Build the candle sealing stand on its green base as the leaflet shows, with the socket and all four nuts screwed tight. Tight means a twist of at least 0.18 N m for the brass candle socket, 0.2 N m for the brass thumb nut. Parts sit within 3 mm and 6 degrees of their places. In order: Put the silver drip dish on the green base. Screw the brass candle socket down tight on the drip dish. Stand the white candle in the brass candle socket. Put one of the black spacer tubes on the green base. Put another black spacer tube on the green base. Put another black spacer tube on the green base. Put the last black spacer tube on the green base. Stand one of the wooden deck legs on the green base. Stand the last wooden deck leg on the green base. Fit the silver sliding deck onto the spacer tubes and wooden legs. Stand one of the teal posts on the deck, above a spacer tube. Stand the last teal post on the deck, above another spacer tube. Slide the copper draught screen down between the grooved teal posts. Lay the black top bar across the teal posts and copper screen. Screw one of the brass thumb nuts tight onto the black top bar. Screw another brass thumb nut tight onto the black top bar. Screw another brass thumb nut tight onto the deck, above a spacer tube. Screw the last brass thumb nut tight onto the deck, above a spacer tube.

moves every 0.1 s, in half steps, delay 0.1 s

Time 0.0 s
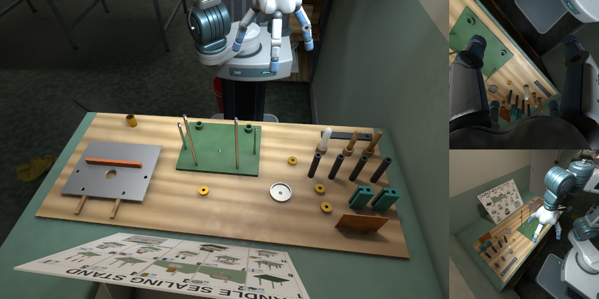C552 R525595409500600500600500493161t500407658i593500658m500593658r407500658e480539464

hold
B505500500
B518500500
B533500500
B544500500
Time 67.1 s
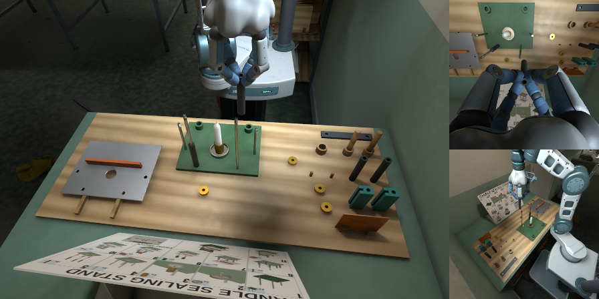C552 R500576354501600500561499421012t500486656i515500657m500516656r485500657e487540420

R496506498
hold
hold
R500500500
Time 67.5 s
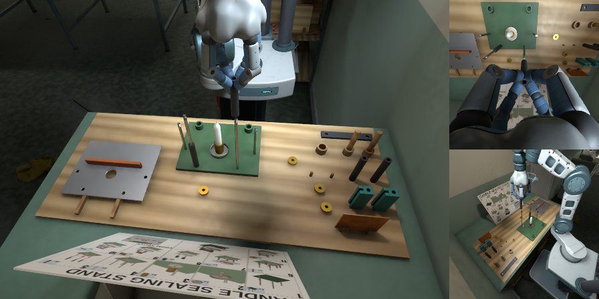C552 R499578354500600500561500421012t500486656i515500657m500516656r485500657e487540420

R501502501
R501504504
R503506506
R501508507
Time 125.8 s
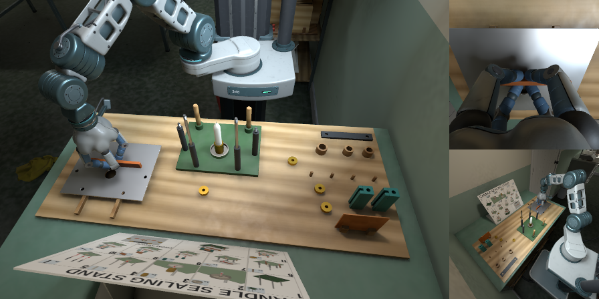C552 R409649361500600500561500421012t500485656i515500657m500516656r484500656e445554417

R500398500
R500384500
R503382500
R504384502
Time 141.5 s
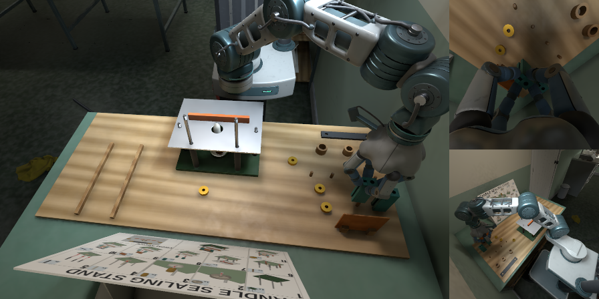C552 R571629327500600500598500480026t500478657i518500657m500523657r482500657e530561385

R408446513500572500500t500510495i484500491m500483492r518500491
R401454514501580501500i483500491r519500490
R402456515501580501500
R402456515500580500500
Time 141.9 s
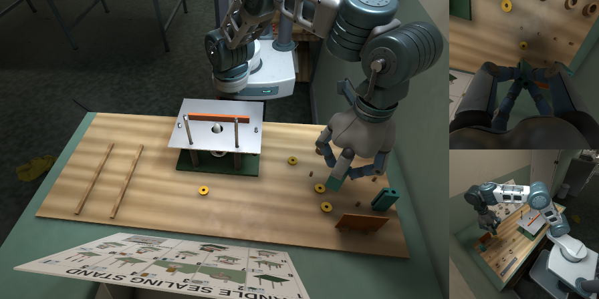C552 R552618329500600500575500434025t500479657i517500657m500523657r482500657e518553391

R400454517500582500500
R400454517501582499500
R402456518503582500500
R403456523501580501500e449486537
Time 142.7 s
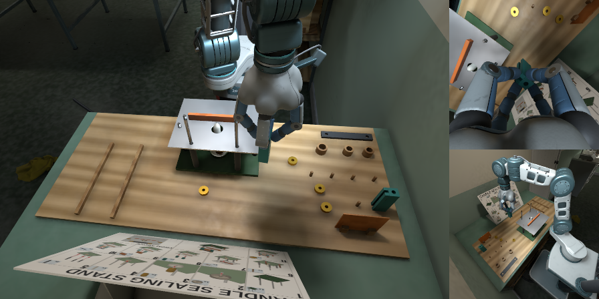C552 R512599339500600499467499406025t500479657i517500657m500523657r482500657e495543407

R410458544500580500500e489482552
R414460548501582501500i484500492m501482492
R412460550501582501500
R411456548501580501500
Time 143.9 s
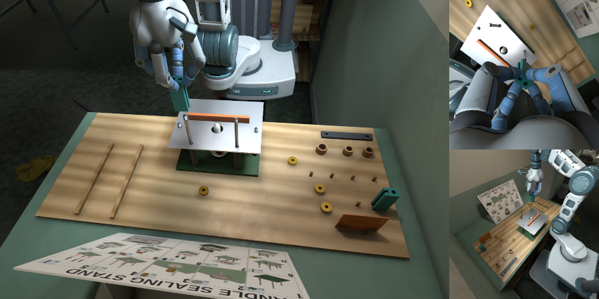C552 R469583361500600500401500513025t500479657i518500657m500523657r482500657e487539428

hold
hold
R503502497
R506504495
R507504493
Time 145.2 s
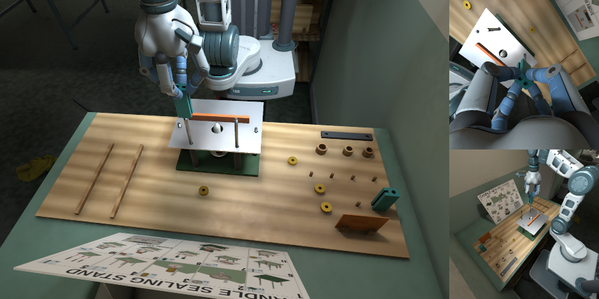C552 R471586359500600500401500513025t500479657i518500657m500523657r482500657e487539427

R500510500m502482491
Rm502482491
Rm502482491
Rm502482491
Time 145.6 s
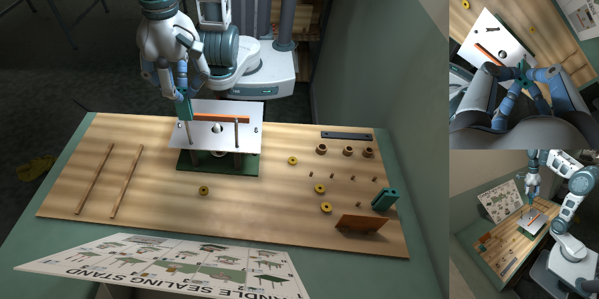C552 R471588359500600500401500513025t500479657i518500657m500523656r482500657e487539428

Rm502482491
Rm502482491
R501512501m502482491
R503534500m502482491
R504558499m502482491
R501572499m502482491
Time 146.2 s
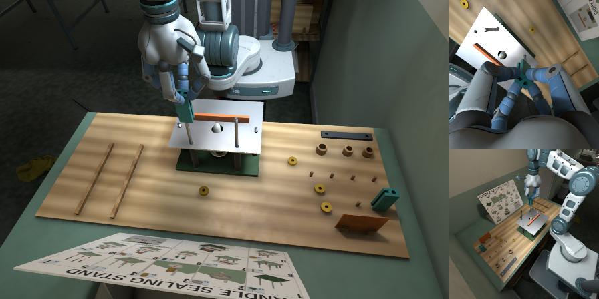C552 R471591359500600500401500513025t500479657i518500657m500523656r482500657e488539428

R500576500m502482491
R500570500m502482491
R500554500m502482491
R500534500497498500500m502482491e493500504
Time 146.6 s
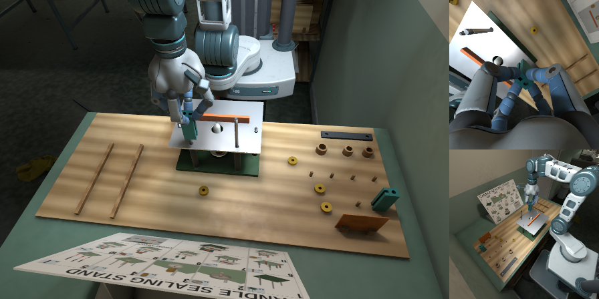C552 R471607359500600501401500513025t500479657i518500657m500523656r482500657e488539429

R500518500m502482491
Rm502482491
Rm502482491
Rm502482491
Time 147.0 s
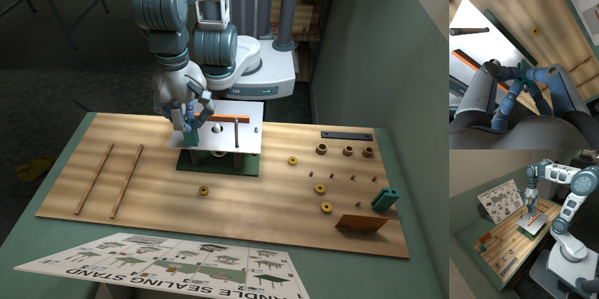C552 R471612359500600500401500512025t500479657i518500657m500523656r482500657e487539429

Rm502482491
Rt500507497i489500494m502486493r515500492
Rt500502499i496500498m501495498r505500498
Rt500499500i501500500m500501500r499500500
Rt500497500i503500500m500503500r497500500
R500500500t500496500i504500500m500504500r496500500
hold
Rt500499500i505500500r495500500
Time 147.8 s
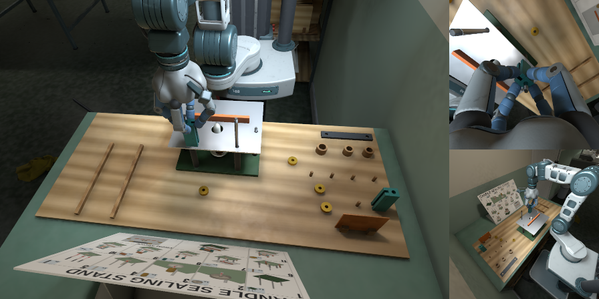C552 R471612359500600499401500512033t500475657i521500657m500526657r478500657e487539429

Rt500499500i505500500m500499500r495500500
Rm500499500
Ri503500500
Rm500501500
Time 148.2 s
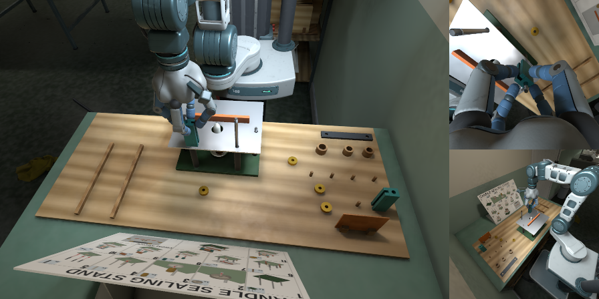C552 R471612359500600500401500512035t500473657i526500657m500527657r473500657e487539429

hold
hold
R500474500t500499500r499500500
R503446500
R511420498500492500500
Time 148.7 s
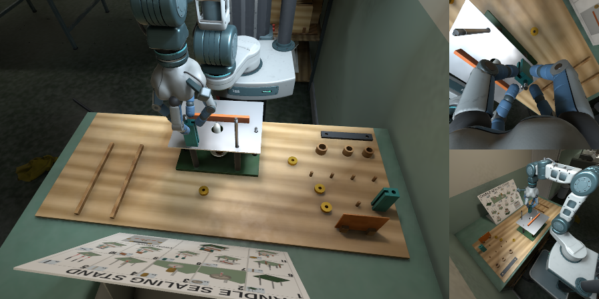C552 R471606359500600499401500512036t500472657i527500657m500528657r472500657e487539430

R527416491501478501500
R561444481501454501500
R593484473503432500500
R607508468501418501500
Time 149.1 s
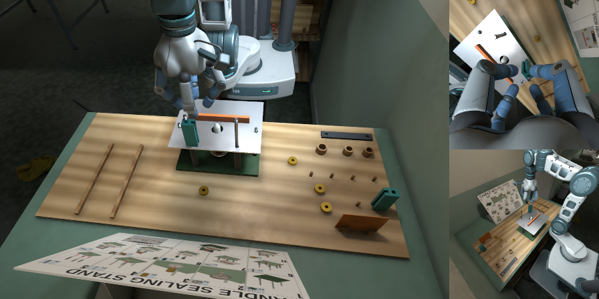C552 R483595356500600500402500482037t500472657i527500657m500528657r472500657e490539427

R607516468500416500500
R607518468500416500500
R607520468500418500500
R609520466500418500500
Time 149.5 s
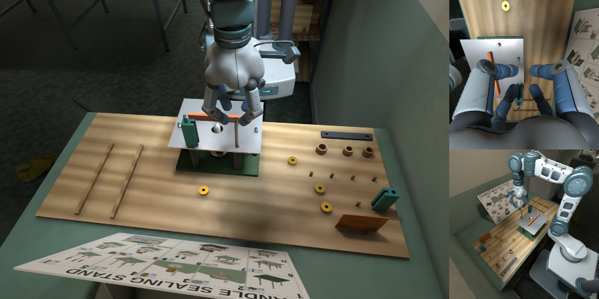C552 R505598349500600500429500429037t500472657i527500657m500528657r472500657e494539420

R607518468500418500500
R607518468499418501500
R606518469497418500500
R606516469499418499500
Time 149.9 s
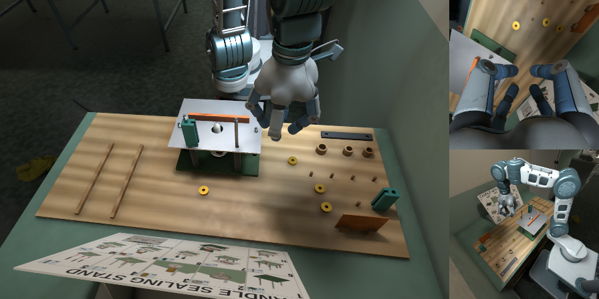C552 R527602342499600500481500402037t500472657i527500657m500528657r472500657e503541410

R604516468500418500500
R606518466500416500500
R609518466499416499500
R607516468499418499500e572530454
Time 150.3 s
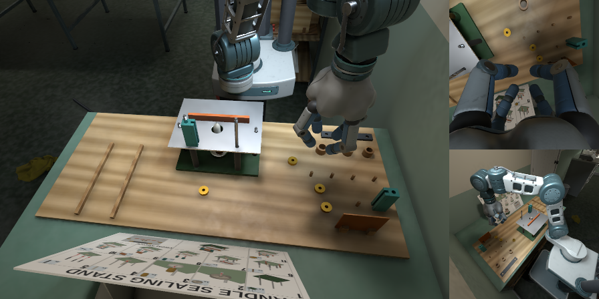C552 R550605336500600500541501409037t500472657i527500657m500528657r472500657e516546399

R604518468499418499500e579532456
R607518468499418499500e593532462
R606520469499420499500e606532469
R601530471499422499500e596542468
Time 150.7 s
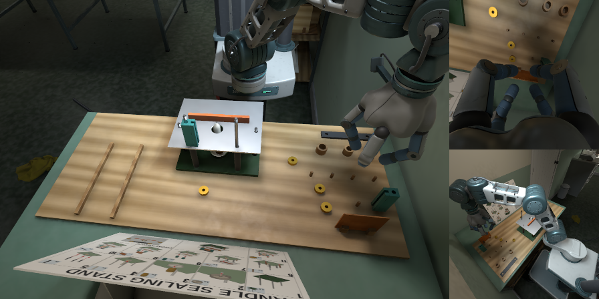C552 R569609330500600500581500441037t500472657i527500657m500528657r472500657e530551392

R596542473500428500500e578556463
R569564474500446500500e553550472
R544582483499466499500e532534484
R522574491
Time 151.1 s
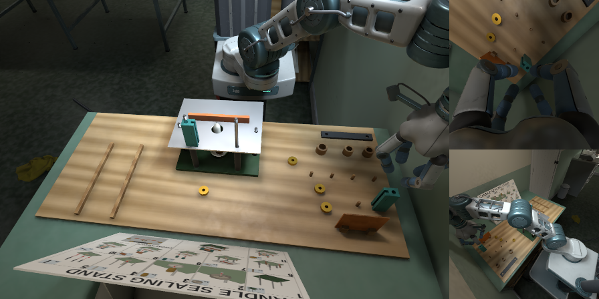C552 R586620325500600501599501483037t500472657i527500657m500528657r472500657e547560385

R503554497497496500500
R496528498
hold
hold
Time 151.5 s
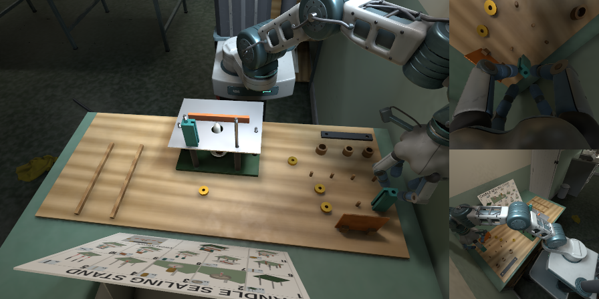C552 R588630324500600500599500487037t500472657i527500657m500528657r472500657e548563385

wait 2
R500500500
R500504500
R500522500500502500500
R499542501
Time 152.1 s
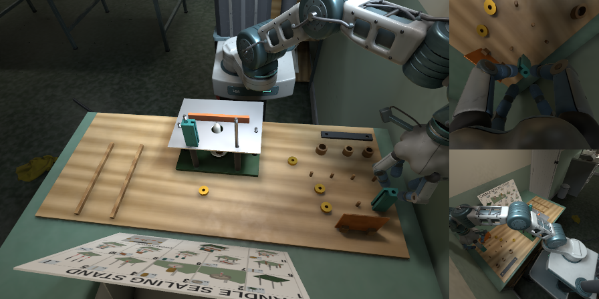C552 R588630324500600500599500487037t500472657i527500657m500528657r472500657e548563385

R500548500501502499500
R499542499
R499524499
R499508501
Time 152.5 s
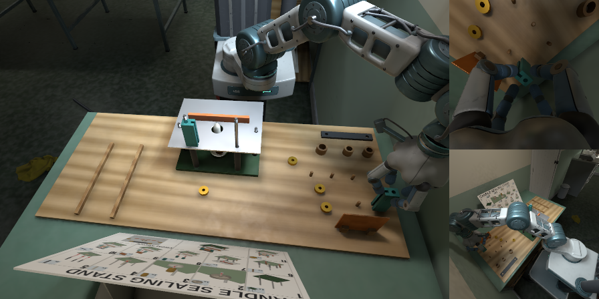C552 R588640324500600500599500486037t500472657i527500657m500528657r472500657e548564383

hold
hold
hold
Rt500504500i496500500m500497500r505500500
R500500500
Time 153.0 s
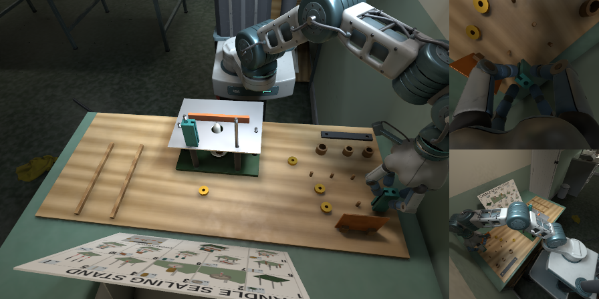C552 R587640324500600500599500486037t500472657i527500657m500528657r472500657e548564384

Ri496500500m500497500r505500500
Rt500504500i496500500m500497500r505500500
Ri496500500m500497500r505500500
Rt500499500i496500500m500499500r505500500
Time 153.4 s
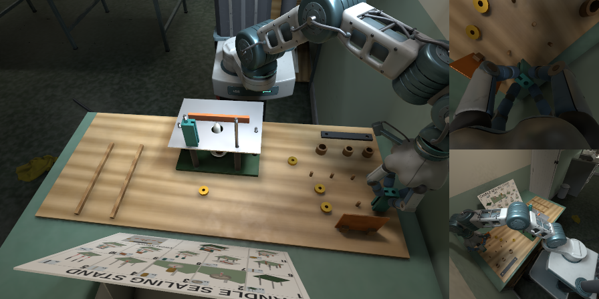C552 R587640324500600500599500486030t500476657i523500657m500525657r478500657e548564384

Ri496500500m500501500r505500500
Ri496500500r505500500
Rt500502499i498500499m500497499r503500498
Rt500507497i491500495m500489496r510500494
Rt500511495i484500491m500483492r516500490
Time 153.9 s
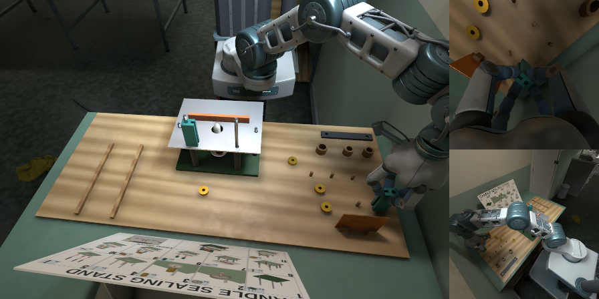C552 R587640324500600500599500486029t500476657i520500658m500524657r482500658e548564384

Rt500511495i483500491m500482492r518500490
Rt500508497i486500493m500486494r515500493
Rt500506498i489500495m500489496r512500495
Rm500489495
Rr512500494
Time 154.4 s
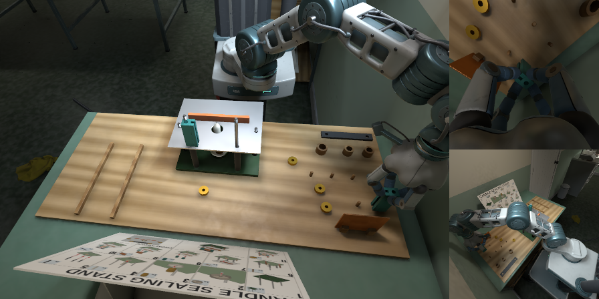C552 R587640324500600500599500486026t500478656i519500657m500523657r483500657e548564384

hold
R500496500
R500474500
R496448501
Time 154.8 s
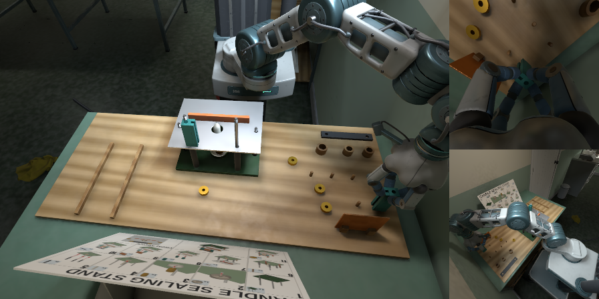C552 R588638324500600500599500486026t500478656i519500657m500523657r483500657e548564384

R477426508
R453416517t500507497i488500494m500488494r513500493
R427424525t500509496i486500493m500486493r515500492
R413436530t500510496i484500492m500484492r516500491
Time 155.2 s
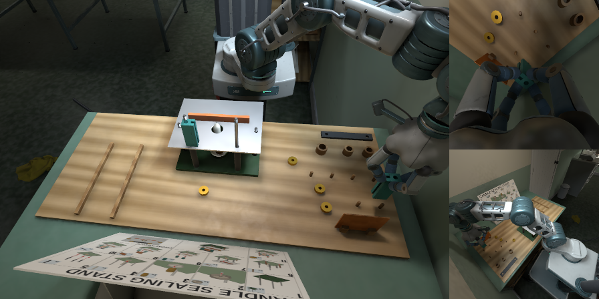C552 R579623327500600500599500486026t500478656i519500657m500523657r483500657e541556389

R404446532m500483492r517500491
R404446532
R404446532
R404446532
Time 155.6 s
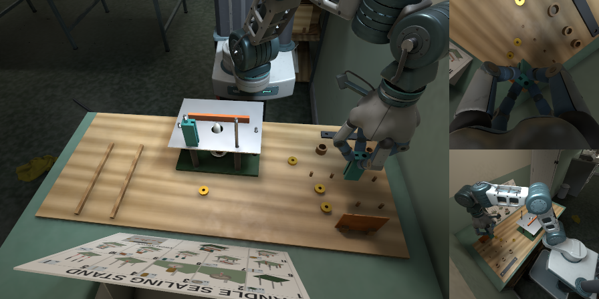C552 R562613333501600500599499486026t500478656i519500657m500523657r483500657e530548396

R403446534501498501500
R401444532
R403446531
R403446531
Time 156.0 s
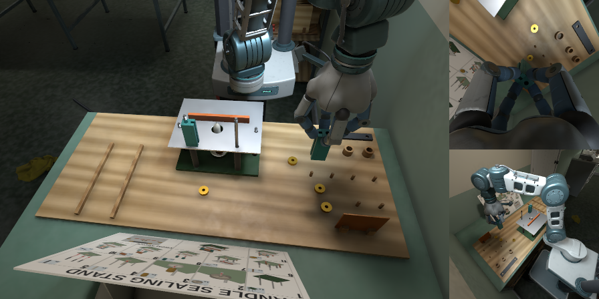C552 R539600340500600499599500487026t500478656i519500657m500523657r483500657e514541408

R404446532
R404446532
R406446531
R406444531
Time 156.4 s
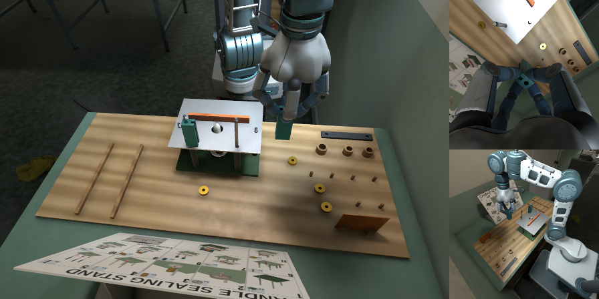C552 R520589347500600500599499487026t500478656i519500657m500523657r483500657e505539416

R404446532
R410452530
R434482521
R463510510501498501500
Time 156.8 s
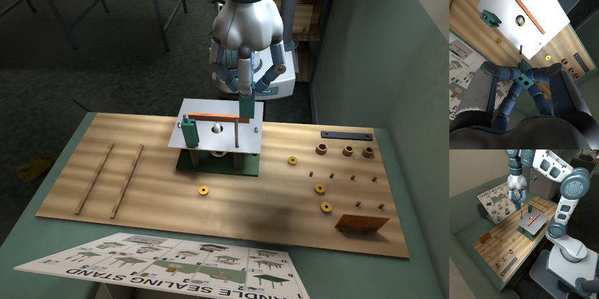C552 R502580353501600500599499487026t500478656i519500657m500523657r483500657e498539421

R487516504
R496506501
hold
hold
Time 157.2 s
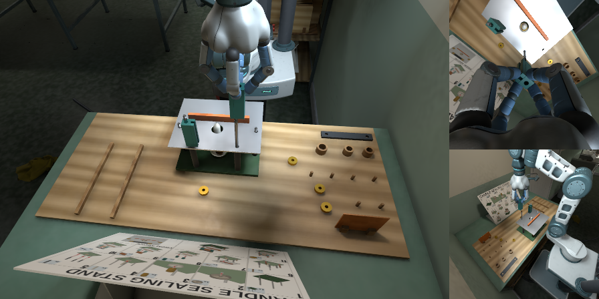C552 R500583354500600500599500488026t500478656i519500657m500523657r483500657e497539422

hold
R500500503
R497502506
R493504507
R493506507
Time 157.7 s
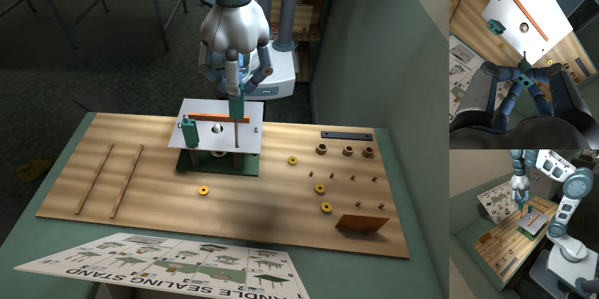C552 R500583354500600500599500488026t500478656i519500657m500523657r483500657e497539423

R493506507
R494506505
R496508504
R499510501
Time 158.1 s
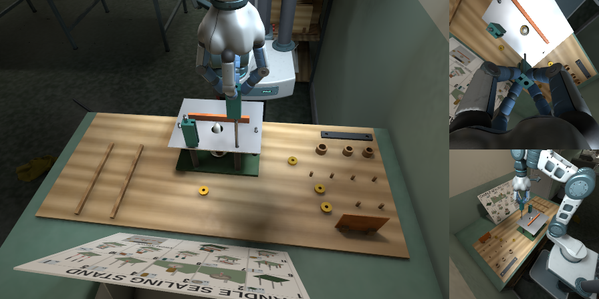C552 R498585355500600500599500487026t500478656i519500657m500523657r483500657e496539425

R500510500
R500510500
R500512500
R501512501t500511495r516500491
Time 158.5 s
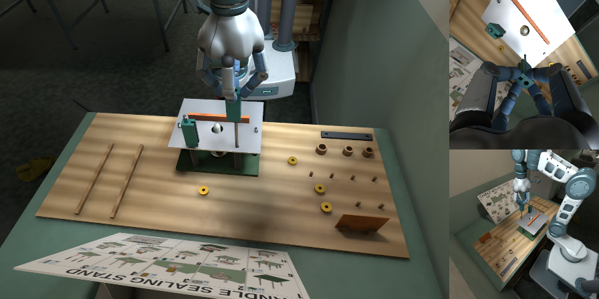C552 R498587355500600500599500487026t500478656i519500657m500523657r483500657e496539425

R500508500
hold
hold
hold
R501522501
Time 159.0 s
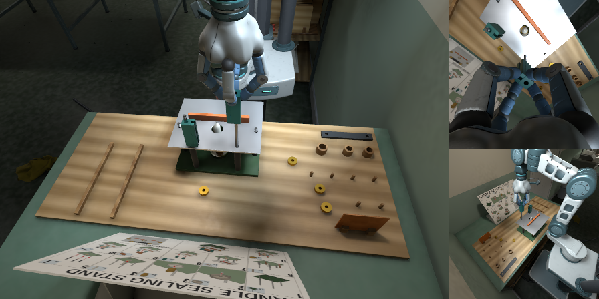C552 R498588355500600500599500488025t500478656i519500657m500523657r483500657e496539426

R500548500
R501568499
R500576500
R500574500
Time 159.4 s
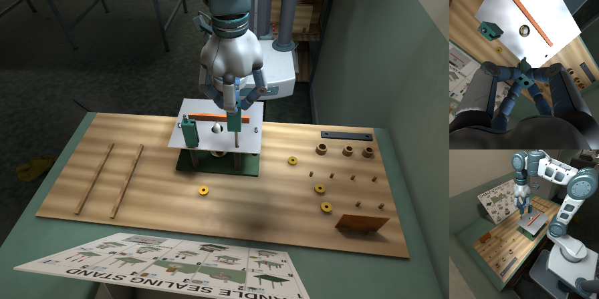C552 R499599355500600500599500488025t500478656i519500657m500523657r483500657e495539427

R500564500
R500544500
R500526500
hold
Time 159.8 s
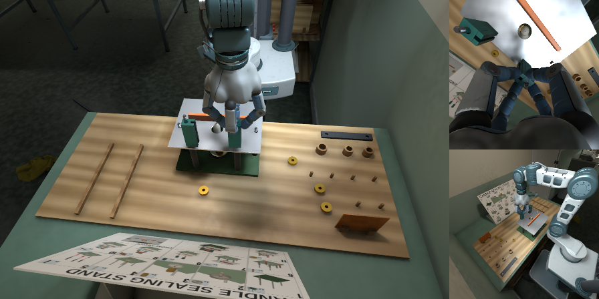C552 R498611355500600501599500488025t500478656i519500657m500523657r483500657e495539427

R500502500
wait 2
Rt500505497i492500496m500491496r508500496
Rt500499500i501500500m500499500r501500500
Rt500498500i502500500m500502500r498500500
Rt500496500i504500500m500504500r496500500
hold
